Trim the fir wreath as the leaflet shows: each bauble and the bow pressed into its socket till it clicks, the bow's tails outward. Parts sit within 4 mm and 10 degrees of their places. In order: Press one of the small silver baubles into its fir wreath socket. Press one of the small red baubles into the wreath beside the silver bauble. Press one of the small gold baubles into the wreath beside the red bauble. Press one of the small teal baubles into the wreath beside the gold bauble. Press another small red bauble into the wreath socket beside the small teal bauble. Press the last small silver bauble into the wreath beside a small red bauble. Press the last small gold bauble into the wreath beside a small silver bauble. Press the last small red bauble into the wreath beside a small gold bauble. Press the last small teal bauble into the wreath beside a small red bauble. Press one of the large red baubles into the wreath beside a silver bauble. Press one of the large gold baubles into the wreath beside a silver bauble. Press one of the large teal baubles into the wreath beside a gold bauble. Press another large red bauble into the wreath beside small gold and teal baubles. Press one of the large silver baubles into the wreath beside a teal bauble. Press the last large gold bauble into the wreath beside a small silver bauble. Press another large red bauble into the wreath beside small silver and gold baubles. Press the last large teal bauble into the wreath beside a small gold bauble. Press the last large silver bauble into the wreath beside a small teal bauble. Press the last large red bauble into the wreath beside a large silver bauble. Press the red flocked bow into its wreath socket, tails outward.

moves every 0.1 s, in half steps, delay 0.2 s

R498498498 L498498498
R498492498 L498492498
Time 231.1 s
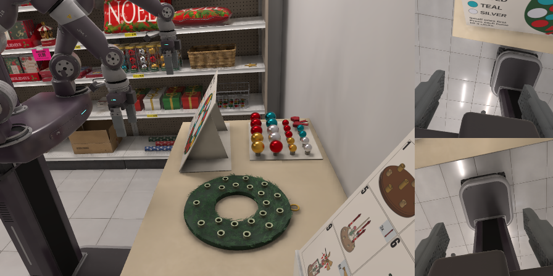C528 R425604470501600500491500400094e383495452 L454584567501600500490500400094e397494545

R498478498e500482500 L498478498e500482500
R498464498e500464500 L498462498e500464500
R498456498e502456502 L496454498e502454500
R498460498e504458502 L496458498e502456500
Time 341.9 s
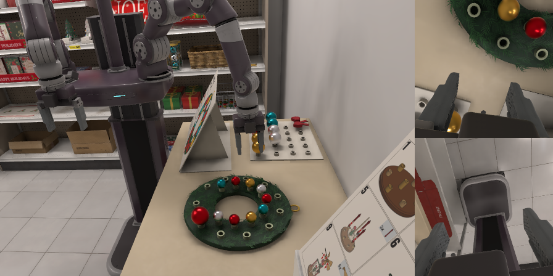C528 R384594455500600499400500507094e365485497 L527632471504600496400504491061e499512492

L527512597501472497500
L520516584501476497500
L514520561501484497500
L507520538502490499500
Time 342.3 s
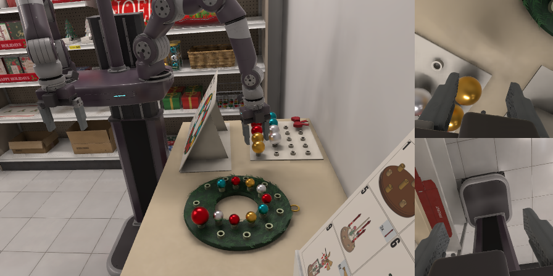C528 R384594455500600499400500507094e365485497 L534634492506600497404505471061e504514504

L501514519
hold
hold
hold
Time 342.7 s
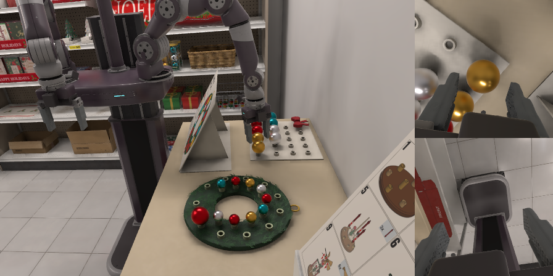C528 R384594455500600499400500507094e365485497 L535638498506600498406505465061e506516507

Re498508507 L500512500
L502528499
L502540499
L500542500
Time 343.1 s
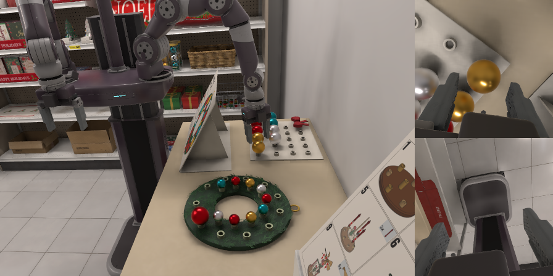C528 R384595455500600499400500507094e364486498 L536640498507600498406505465061e507519506

L498536501
L498522501
L498508501
hold
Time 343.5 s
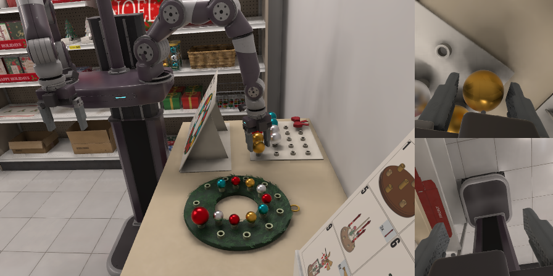C528 R385594455500600499400500507094e364486498 L536648498506600498406505465061e510525506

hold
L499498503499500498460
L499498503500500500460
L498498501500500500460
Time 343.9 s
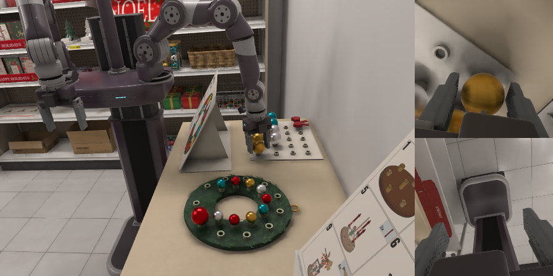C528 R384594455500600499400500507094e364486498 L536649498507600498406506465058e510526506

L498498501500500500490
L498498501500500500490
L498498501500500500490
hold
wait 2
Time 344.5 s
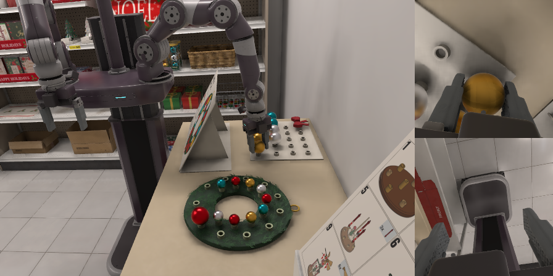C528 R384594455500600499400500507094e364486498 L536649498507600498406505465048e510526506

hold
L498480501
L497460499
L494438485500504500500
L490428465500508500500
L483432436500516500500
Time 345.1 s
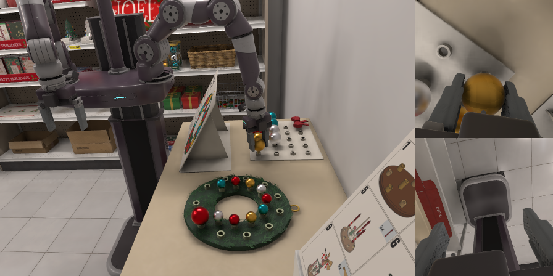C528 R384594455500600499400500507094e364486498 L536644498507600498406506466048e507520505

L478446412498522501500
L472460397499526503500
L467472390499528503500
L463484390498528501500
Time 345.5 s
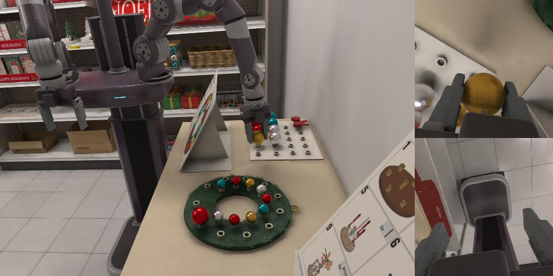C528 R384594455500600499400500507094e364486498 L532631483507600497403506477048e499511496

L460490389498528501500
L458494390498528501500
L457496390498528501500
L455498391498528501500
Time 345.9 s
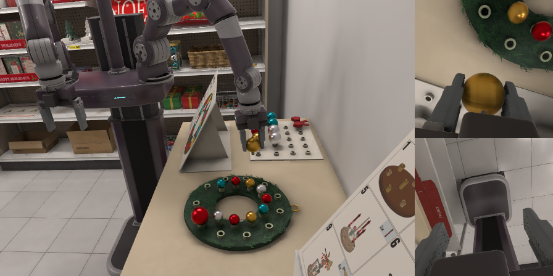C528 R384594455500600499400500507094e364486498 L525628460506600496400506497048e492512483

L455498391498528501500
L452498394498528501500
L452498394497528499500
L451500392497528499500
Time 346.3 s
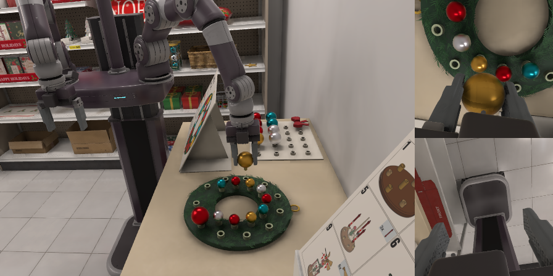C528 R384594455500600499400500507094e364486498 L515628435505600496402505520048e485516471

L451500392498528501500
L449502393498528501500
L450504395498528501500
L456506405497526499500
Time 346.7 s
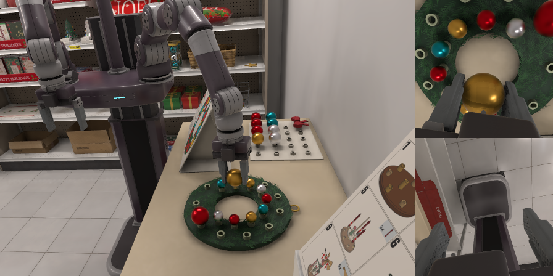C528 R384594455500600499400500507094e364486498 L506628415504600495407505536048e478524460

L461510419497522499500
L472516445498514501500
L483518468498508501500
L492512486
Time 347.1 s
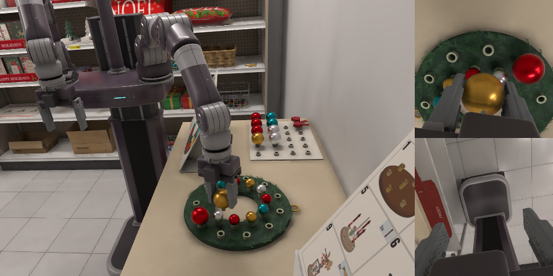C528 R384594455500600499400500507094e364486498 L497630397503600494414506551048e473535453

L497504497497502499500
hold
hold
L499512503
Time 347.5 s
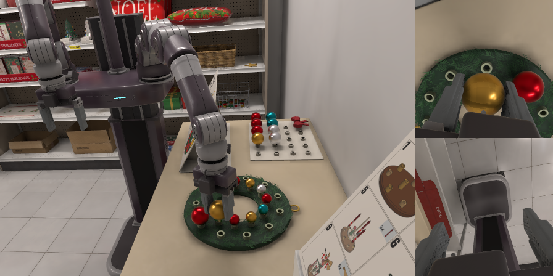C528 R384594455500600499400500507094e364486498 L496632394503600493416506554048e473537452

L497528503
L497538503
L497538503
L499532503
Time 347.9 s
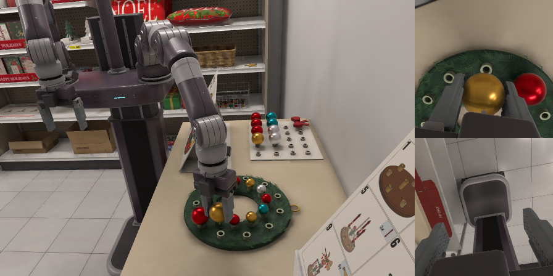C528 R384594455500600499400500507094e364486498 L496636394503600493416506554048e473541451

L499524503
L499518503
L497516503
L498514501
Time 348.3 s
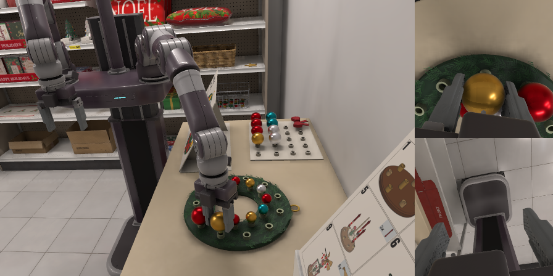C528 R384594455500600499400500507094e364486498 L496643394503600493416506554048e473546451

L498512501
hold
hold
hold
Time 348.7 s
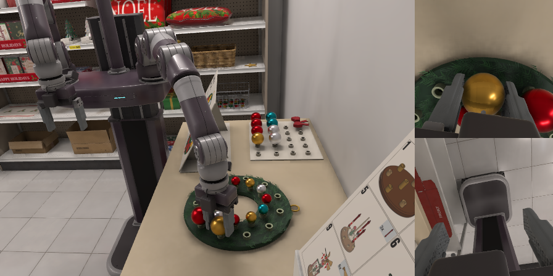C528 R384594455500600499400500507094e364486498 L496646394503600493416506554048e473549450

L498502501500500500515
L498500501500500500509
hold
hold
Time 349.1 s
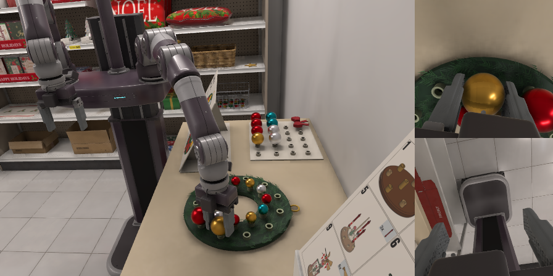C528 R384594455500600499400500507094e364486498 L496646394502600494416505554061e473549450

hold
hold
hold
hold
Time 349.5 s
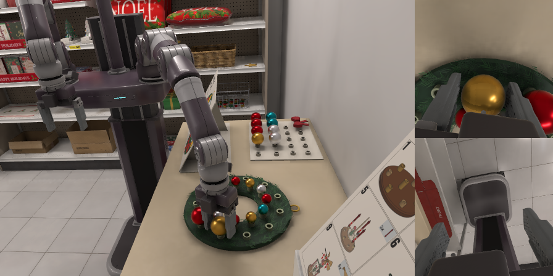C528 R384594455500600499400500507094e364486498 L496646394502600494416506554057e473549450

L499480503
L501464508500498500500
L512450525497492499500
L525450548497484499500
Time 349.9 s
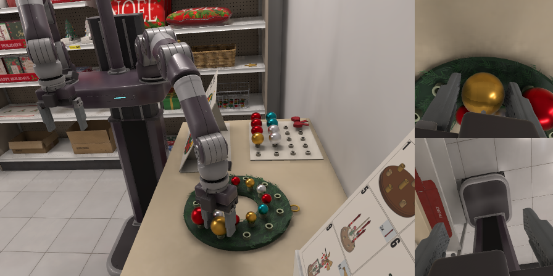C528 R384594455500600499400500507094e364486498 L496643394503600493416506553057e473546451

L539456573498476501500
L546468589500470500500
L549478597500468500500
L548484599500466500500
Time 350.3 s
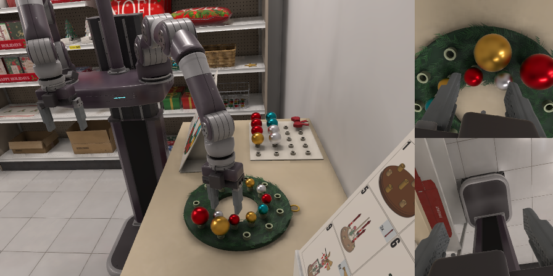C528 R384594455500600499400500507094e364486498 L504635407504600492408507539057e478530458

L547490602500466500500
L546494605500466500500
L546496605500466500500
L543496603500466500504
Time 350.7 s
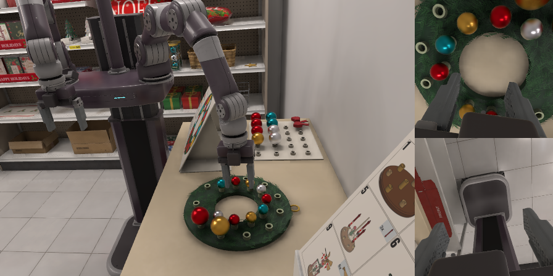C528 R384594455500600499400500507094e364486498 L514633428506599492402507516057e485521468

L542498606500466500500
L540500607499466498500
L540498607499466498500
L539498605499466498500
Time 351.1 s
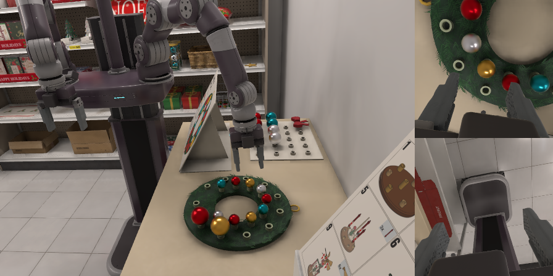C528 R384594455500600499400500507094e364486498 L525633452508599492401507489061e492517479

L538498607500466500500
L536498608500466500500
L534498609501466497500
L533500610501464497500
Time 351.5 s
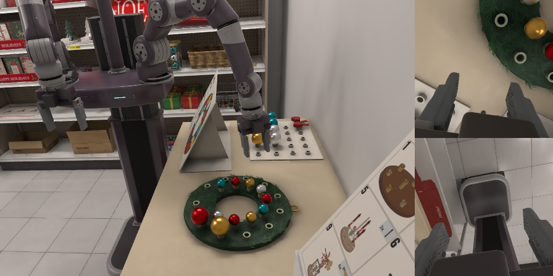C528 R384594455500600499400500507094e364486498 L533633474510599493407507465061e498514492

L533500610501466497500
L533500610501466497500
L533498610501466497500
L533498610501466497500
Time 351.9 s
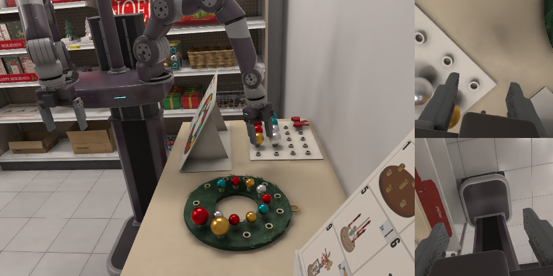C528 R384594455500600499400500507094e364486498 L539633493513599495416508446061e503513505

L533500612501466497500
L531500610502464499500
L529500611500464500500
L531498610501466497500
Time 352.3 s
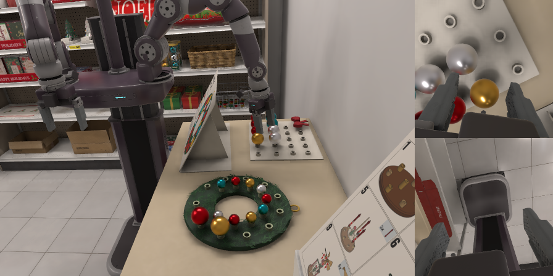C528 R384594455500600499400500507094e364486498 L546633516514599498432508427061e506514519

L529500611501466497500
L531500610501466497500
L531502610501466497500
L530504609501466497500
